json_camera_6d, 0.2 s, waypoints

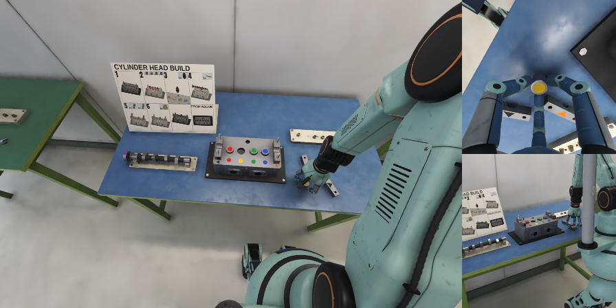R 302 116 747, 0 50 87, -14 -86 49, 28, tips 0 -22 147, 19 11 147, -20 12 146. Base. Camera 736, 0 -49 -87
{"arm": {"position": [0.302, 0.116, 0.747], "rotation": [-0.991, 0.119, -0.068, -0.137, -0.859, 0.493], "gripper": 0.028, "thumb": [0.000, -0.022, 0.147], "index": [0.019, 0.011, 0.147], "middle": [-0.020, 0.012, 0.146]}, "base": [0.000, 0.000, 0.000]}

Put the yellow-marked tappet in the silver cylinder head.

{"arm": {"position": [0.278, 0.113, 0.705], "rotation": [-0.968, 0.218, -0.124, -0.251, -0.840, 0.482], "gripper": 0.010, "thumb": [0.000, -0.011, 0.143], "index": [0.006, 0.004, 0.141], "middle": [-0.008, 0.005, 0.142]}, "base": [-0.001, 0.000, 0.000]}
